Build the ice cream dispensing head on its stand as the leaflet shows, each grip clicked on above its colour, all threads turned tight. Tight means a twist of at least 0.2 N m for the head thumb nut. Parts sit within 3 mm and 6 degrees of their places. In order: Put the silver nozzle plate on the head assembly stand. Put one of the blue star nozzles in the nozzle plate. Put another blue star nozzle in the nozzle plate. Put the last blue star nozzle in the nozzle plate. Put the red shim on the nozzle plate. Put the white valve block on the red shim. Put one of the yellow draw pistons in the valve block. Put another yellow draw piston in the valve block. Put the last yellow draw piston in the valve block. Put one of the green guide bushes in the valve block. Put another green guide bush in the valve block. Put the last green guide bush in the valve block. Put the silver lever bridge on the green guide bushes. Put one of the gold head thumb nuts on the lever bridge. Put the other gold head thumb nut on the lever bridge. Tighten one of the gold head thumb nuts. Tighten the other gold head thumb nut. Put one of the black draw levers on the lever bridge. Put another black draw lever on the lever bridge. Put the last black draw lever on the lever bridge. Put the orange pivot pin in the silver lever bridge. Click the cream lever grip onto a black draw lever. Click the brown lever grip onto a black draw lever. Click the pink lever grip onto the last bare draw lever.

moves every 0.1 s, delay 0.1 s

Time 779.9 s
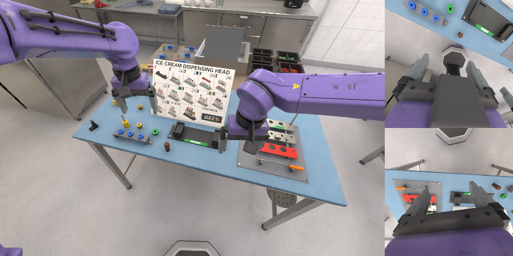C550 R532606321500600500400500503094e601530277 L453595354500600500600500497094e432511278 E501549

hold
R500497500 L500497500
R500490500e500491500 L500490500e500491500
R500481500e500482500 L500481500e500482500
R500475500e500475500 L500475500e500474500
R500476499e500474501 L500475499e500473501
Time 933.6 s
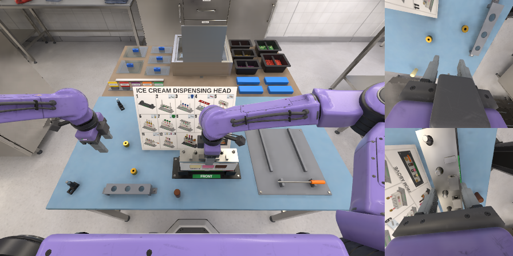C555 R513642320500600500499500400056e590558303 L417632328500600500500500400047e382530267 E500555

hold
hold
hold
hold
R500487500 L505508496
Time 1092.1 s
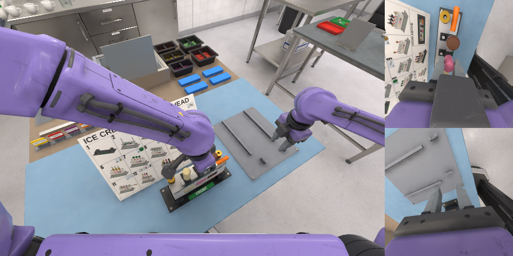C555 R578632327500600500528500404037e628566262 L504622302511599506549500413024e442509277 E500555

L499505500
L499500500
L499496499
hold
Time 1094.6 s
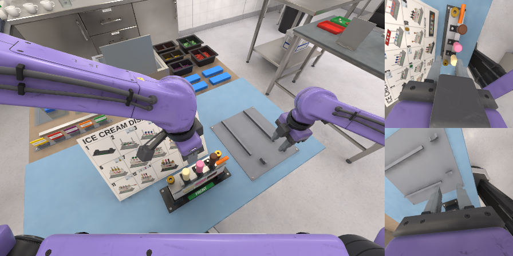C555 R577632327500600500528500404037e627566261 L491602304510599505549500413037e421508272 E500555

L429498516499500503500e430531494
L428499514499500503500e432537489
L428499512499500503500e432546486
L428499511499500503500e434555483
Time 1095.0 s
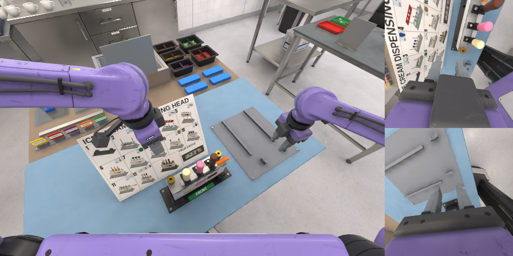C555 R577632327500600500528500404037e627566261 L468601310508600504549500413037e397517271 E500555

L427499508499500503500e439561479
L427499506499500503500e445567475
L426499503499500503500e453570470
L427500500499500503500e462573468
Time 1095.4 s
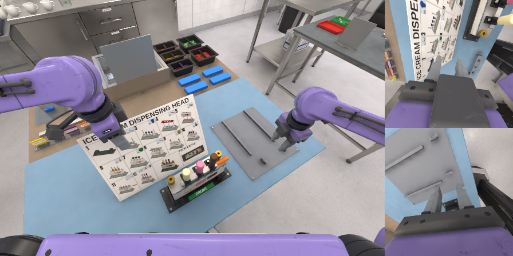C555 R577632327500600500528500404037e628566260 L445600313506600503549500413037e376537264 E500555

L427500496498500503500e471572466
L427500494498500503500
L427501491499500504500
L428504490499500504500e494559467
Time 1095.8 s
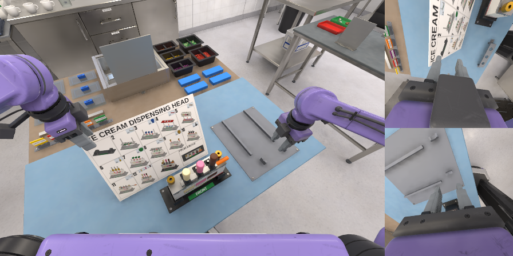C555 R577632327500600500528500404037e628566261 L421600312504600502549499413037e364562252 E500555

L430513488e500554466
L433522489e504546465
L441536489498500503500e507542466
L450548491e509536467
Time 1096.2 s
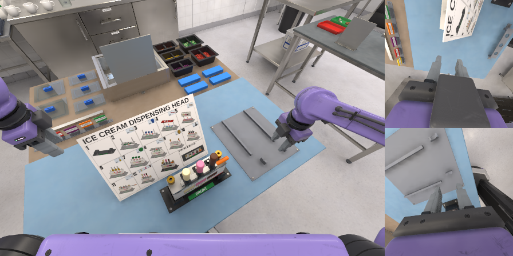C555 R577632327500600500528500404037e627566261 L398604309502600502549500413037e363581241 E500555

L463558493
L475562495
L486555497e512528482
L494543499
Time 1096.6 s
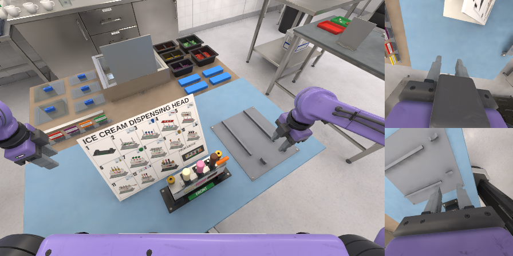C555 R577632327500600500528500404037e628566261 L386622307501600500549500413037e366594231 E500555

L498526500
hold
hold
hold
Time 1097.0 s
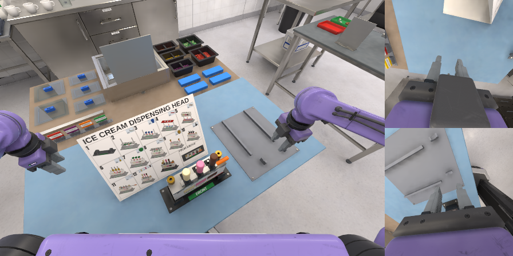C555 R577632327500600500528500404037e628566261 L385631307500600500548500413037e369599228 E500555

hold
hold
hold
hold
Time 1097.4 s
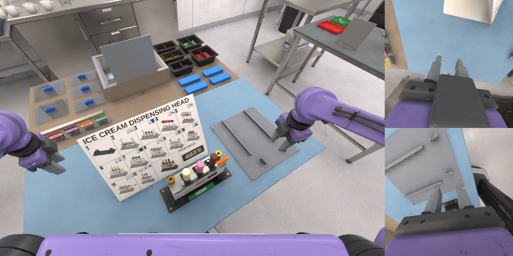C555 R577632327500600500528500404037e628566261 L385631307500600500549500413037e369599228 E500555

hold
hold
hold
hold
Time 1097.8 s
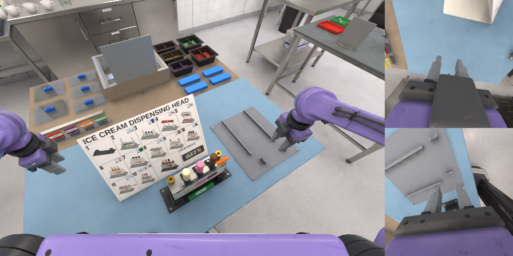C555 R577632327500600500528500404037e627566261 L385631307500600500549500413037e369599228 E500555

done
